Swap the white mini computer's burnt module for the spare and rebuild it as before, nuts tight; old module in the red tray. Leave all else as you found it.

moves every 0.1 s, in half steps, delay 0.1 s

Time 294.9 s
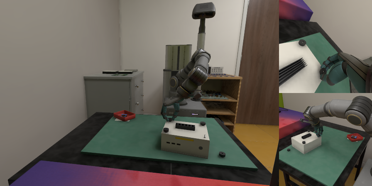C512 R535561407500600500403500525011t508529603i521551604m505554605e591495473

Rt511527487i497489495m499485492
Rt512527487i497488495
Rt512529486i497486495m499483492
R498498502502498500500t510523491i498489497m499487495
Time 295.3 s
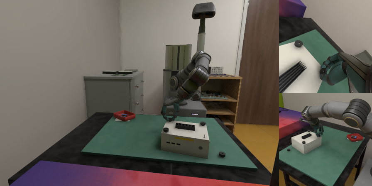C512 R535561407500600500405501530011t508529603i520551604m505553604e590496472

R498498502500488500500t503508498i499496499m500496499
R498496502500476500500t499499500i500500499m501501500
R498498500500476500500t499499500i499501500m501502500
Rt500499500i499502500m501502500
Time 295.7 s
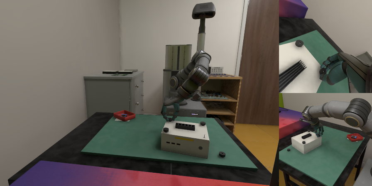C512 R535561407500600500403500523014t508527603i521552605m504554605e591494474

R500498500t500499500i500502500m501503500
Rt501493500i500506500m500506500
Rt503490500i500509500m500507500
Rt504492500m500504500
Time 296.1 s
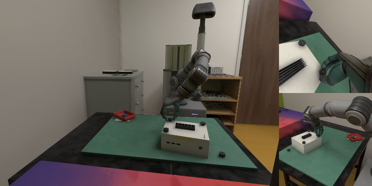C512 R535561407500600500402500518023t508523604i521557605m505559605e591493475

Rt503496500i499503500
R498500500500496500500t502499501
R496500502500476500500
R496500502500452500500
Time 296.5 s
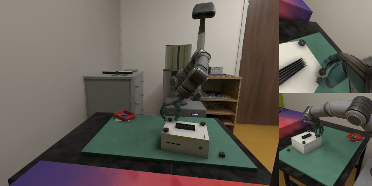C512 R535561407500600500402500517033t512517604i520562605m505562605e591493475

R496498502500426500500
R498498502500410500500
R498500500500406500500
R498500500500414500500
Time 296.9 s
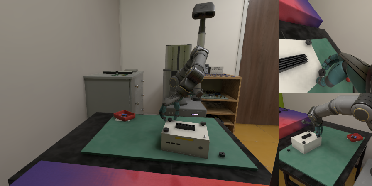C512 R534560407500600501402500481032t512517605i520562605m505562605e589485483

R498500500498438500500
hold
hold
hold
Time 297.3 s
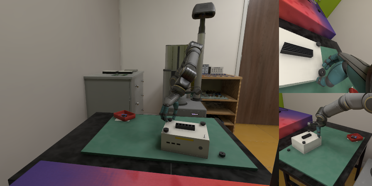C512 R534560407500600500413500450032t512517605i520562605m505562605e585480488

hold
hold
R500500500t501506500i500496501m500495501
R500502500t501512500i500490501m500490501
Rt500509500i500491500m500492500
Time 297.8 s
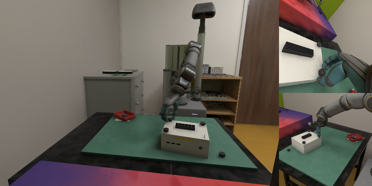C512 R534561407500600500414500449023t513522605i520558606m505557606e585480488

Rt501509498i500495499m500496498
Rt502519493i499493497m500493496
Rt503529486i498488495m500489494
Rt504529486i498487495m499488495
Rt504529486i498485494m499487494
hold
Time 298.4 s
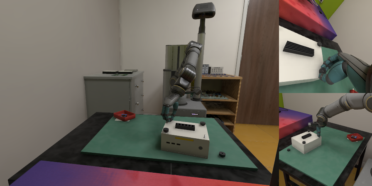C512 R534561408500600500414500450012t512528604i520553605m505551604e585480488

hold
R492498494500498500500
R487498491500496500500
R481498487500494500500
R477498485500492500500
R475498483500492500500
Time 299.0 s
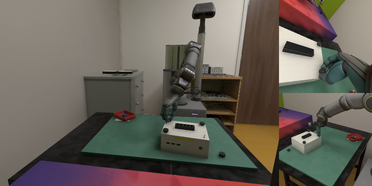C512 R533561407500600500415500448012t512528604i520553605m505551604e583481487

R475498481500492500500
R475498481500490500500
R475498481500490500500
R477498483500490500500
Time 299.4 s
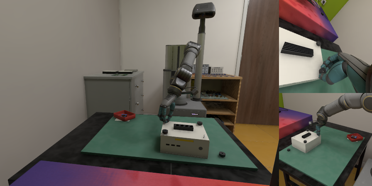C512 R529561404500600501417500444012t511528604i520552604m505551604e581481485

R477498483500490500500t506529486
R475498483500490500500
R475498483498492500500
R475498481498492500500
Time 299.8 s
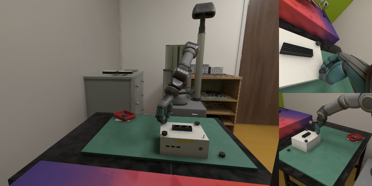C512 R526561402500600501420500440012t511528604i520552604m505551604e578482483

R475498483498492500500
R475498483500492500500
R477498485t507530485
R483498489500496500500
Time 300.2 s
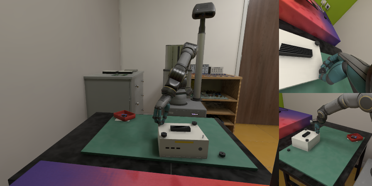C512 R523561399500600500423500436011t511528604i520552604m505551604e575483482

hold
hold
hold
hold
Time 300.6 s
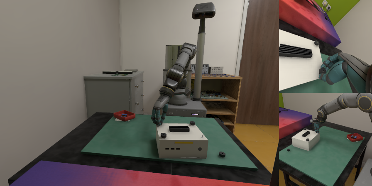C512 R522561398500600501424500435012t511527604i520552604m505551604e574483481

Rt504516495i498493498m500494498
R496496500t501500500i500499500m500499500
Rt500499500i500501500m500501500
Rt500499500i500502500m500502500
R498498500t500500499i500503500m500502500
Rt500499499i500503500m500503500
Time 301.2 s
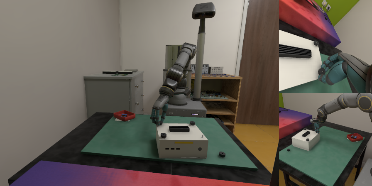C512 R521560398500600500424500435017t511524604i520554605m505553604e574483481

Rt501492499i500508500m500508500
Rt501491500i500506501m500507501
Rt501494501
R500498500t501498501
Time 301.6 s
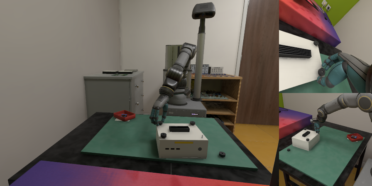C512 R521560398500600500424500435032t512516604i521561606m505560605e574483481

R500488500m500501500
R502474498
R517454489500494500500t500501500
R537442478500488500500i499500500
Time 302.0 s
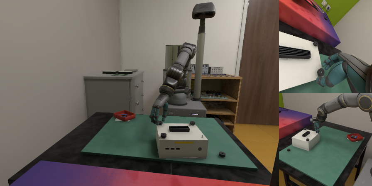C512 R522558398500600500424500435032t513516605i521562606m505561605e574483482

R568446462500478498500
R593460448500470500500
R612478437500464500500
R620492433500462500500
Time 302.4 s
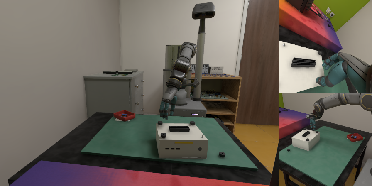C512 R534551391500600500433500425032t513517605i520562606m505561605e575482483

R624502430500462500500
R622512431500462498500
R622522433500462498500
R618534433500462498500
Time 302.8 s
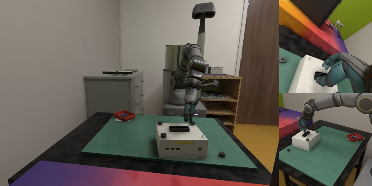C512 R553552381500600501450500414032t513517605i520562606m505561605e578485479

R612552437500462500500
R601570442500462500500
R581588455500464500500
R560596466498468498500
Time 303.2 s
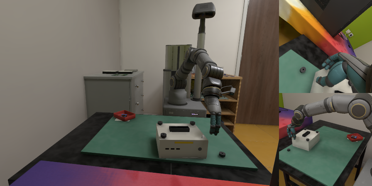C512 R569561371499600501468501405032t513517605i520562606m505561605e580492472

R535586480498476498500
R517566489
R508540496
R502520500
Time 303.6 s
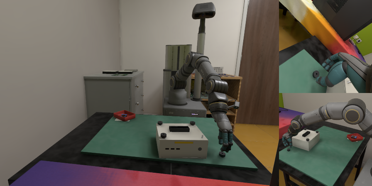C512 R574573369500600500478500402032t513517605i520562606m505561605e580497468

hold
hold
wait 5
R498504500500498500500
R498510500
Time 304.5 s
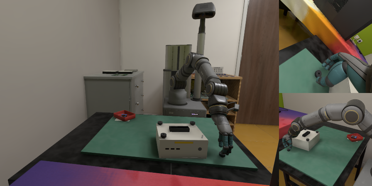C512 R574574369500600500478500402032t513517605i520562606m505561605e580498468

R498518502
R500524502
R500524502
R500522500
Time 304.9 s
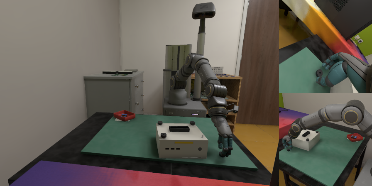C512 R574576369500600500479500402032t513517605i520562606m505561605e580499467

hold
hold
R498502500
hold
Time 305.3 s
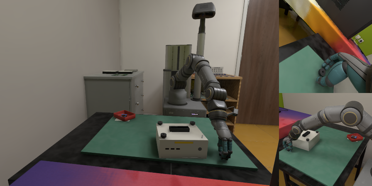C512 R574579369500600500479500402032t513517605i520562606m505561605e580499467

hold
Rt500506500i500494500m500496501
R500502500
Rt500505500i500493500m500495500
Rt500505500i500494500m500494500
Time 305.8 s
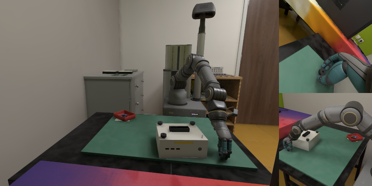C512 R574579369500600500479500402022t513522605i520556606m505557606e580500467

Rt500504500m500495500
Rt500503499i500497499m500498499
Rt501507498i500496498m500497498
Rt501509497i499495498m500497498
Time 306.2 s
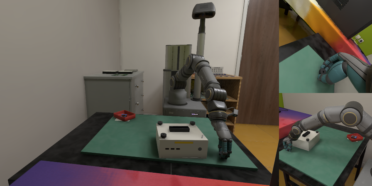C512 R574579369500600500479500402016t513525604i520553605m505553605e580500467

R498496500t501509498i499494499m500496499
R498484500i499494499
R498468500500496500500
R496442500500484500500
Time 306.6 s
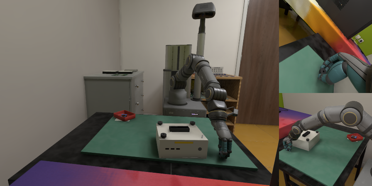C512 R574578369500600500479500402014t513525604i520552606m505552605e580499467

R494418500500470500500t501509497
R490400501500458498500
R482392501500452498500
R470394502500448498500
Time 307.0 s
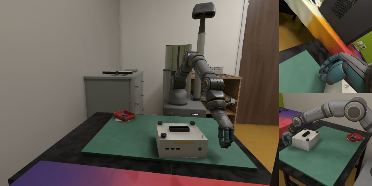C512 R573565369500600500497500400014t513526604i520552606m505552605e572494470

R456400503500448500500i499494498m500496498
R438416502500448500500
R422438503500448500500
R418478501500450498500m500497499
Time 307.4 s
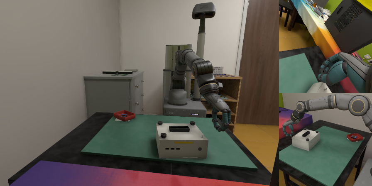C512 R565551369499600501524501403014t513525604i520551606m505552605e562494471

R424512503500454498500
R448538501500464498500
R470544502500476500500
R488534501
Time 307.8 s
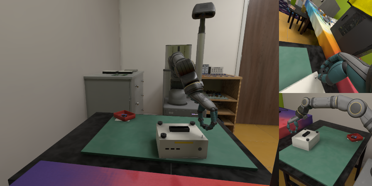C512 R556554369500600501544501410014t513525604i520551606m505552605e553501469

hold
hold
hold
hold
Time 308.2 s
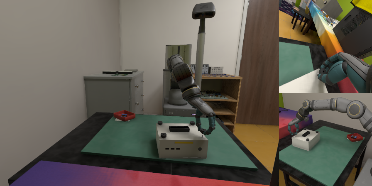C512 R555557369500600501546501411014t513525604i520551606m505552605e553502468

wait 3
R500500502498500500500
R500504502498500498500
R500508502
R498512502
R498512502
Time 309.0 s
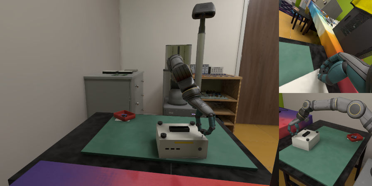C512 R555557370500600500546500411014t513525604i520551606m505552605e552502469

R498510500
hold
hold
hold
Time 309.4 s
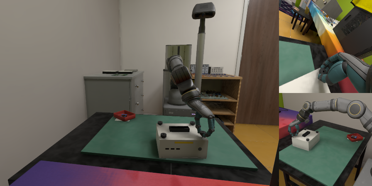C512 R555559370500600500546500411014t513525604i520551606m505552605e552502468

hold
R500504502
R500506502
hold
R500504500
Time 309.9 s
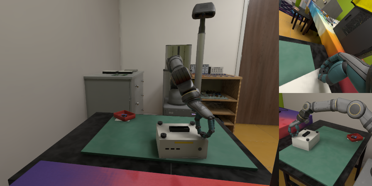C512 R555560370500600500546500411014t513525604i520551606m505552605e552502468

hold
hold
hold
Rt501506499i499496499m500498499
R500498500500504500500t501505499i499497499
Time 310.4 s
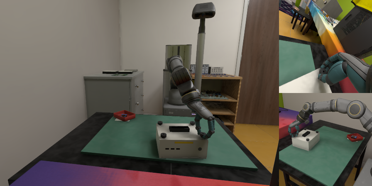C512 R555560370500600500546500411014t513526604i520551605m505552605e552502468

R500500500500516500500t500502500i500499500m500499500
R498500500500532500500t500500499i500501500m500501500
R498500502500542500500t500499500i500501500
R498498502500544500500t500499500i500502500m500502500
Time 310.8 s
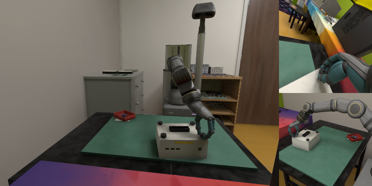C512 R555560370500600500537500407016t512524604i520552606m505553605e554499470

R500498498500532500500t500498500i500503500m500503500
R500498496t500495500i500507500m500506500
R502498492t500494500i500508499m500506500
R501496490m500505500
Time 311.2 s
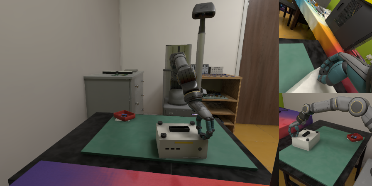C512 R555560369501600500521500402025t512521604i520557606m505558605e557497470

Ri500503500
R500496494
hold
hold
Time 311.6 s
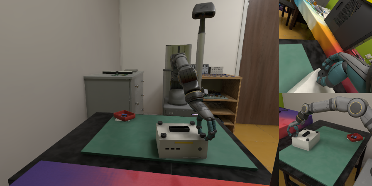C512 R556560368500600500521500402032t512517604i520562605m505562605e557498469

hold
R516500495
R529500488
R535500474
R526500460t501502500
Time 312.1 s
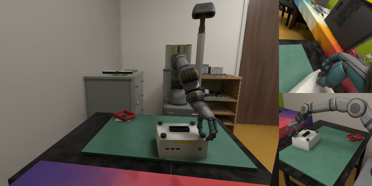C512 R558560367501600500521500402034t512515604i520562605m505562605e559499468

R501500454
R479500457t500503500
R460500474t499503500
R452500497
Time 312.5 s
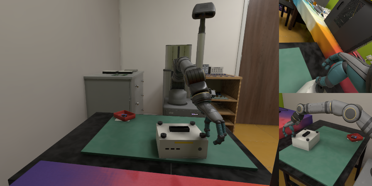C512 R559560361501600500521500402032t515517604i520562605m505562605e559508463

R457500521
R472500538t498498500
R497500546t498497500
R519500545t499496500
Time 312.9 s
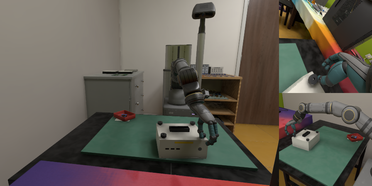C512 R553560363500600500521500402029t512520604i520562605m505562605e556504466

R538498528
R548498505t502497501
R543498479t503499501
R528500460t504501500
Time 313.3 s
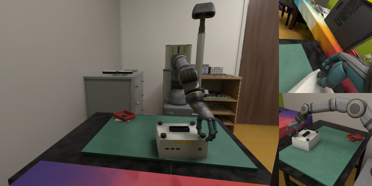C512 R558560367501600500521500402036t510514605i520562605m505562605e559499468

R501500454t503503500
R479500457t501504500
R461500476t499504500
R452500497
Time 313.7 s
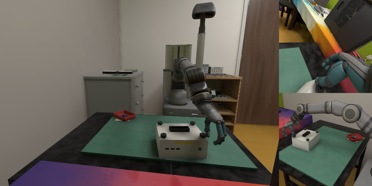C512 R559560361501600500521500402033t515516605i520562605m505562605e559508463

R457500521t497501499
R470500538
R497500546t498497500
R519500545t499496500
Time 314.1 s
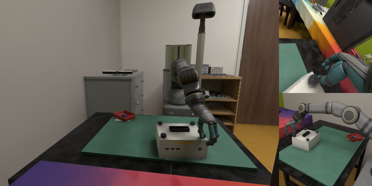C512 R553560363500600500521500402028t512521604i520562605m505562605e556504466

R538498528t500496500
R549498507t502496501
R543498481
R528500462t503501500
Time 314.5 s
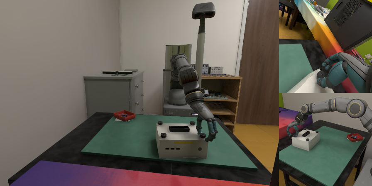C512 R558560367500600500521500402036t511514604i520562605m505562605e558499468

R501500454
R479500457t501504500
R460500474
R452500495t498503500
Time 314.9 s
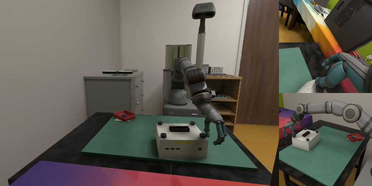C512 R559560361501600500521500402033t516516605i520562605m505562605e559508463

R457500521t497501500
R470500538t497499500
R497500546t498497500
R517500545t499496500
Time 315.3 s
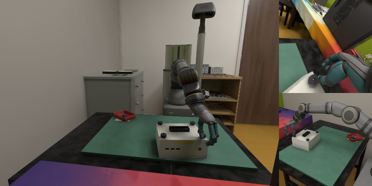C512 R553560363500600500521500402029t512521604i520562605m505562605e556504466

R522500533t500496500
Rt502497500
hold
Rt502500500
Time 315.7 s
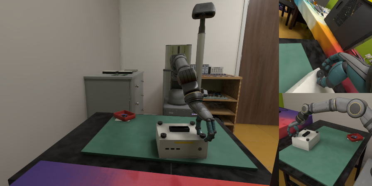C512 R555560368500600500521500402033t511516604i520562605m505562605e557498469

R500498502t501501500
hold
hold
hold
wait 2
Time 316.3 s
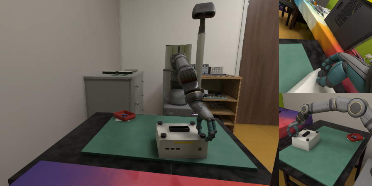C512 R556560368500600500521500402033t513517604i520562605m505562605e557498469

hold
R516500493
R529500486
R534500472
R526498460
R501498454
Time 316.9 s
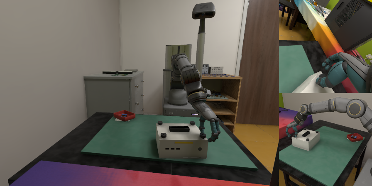C512 R559560366500600500521500402034t513515604i520562605m505562605e559501467

R479500457t500503500
R461500476t499503500
R452500497
R457500521t497501500
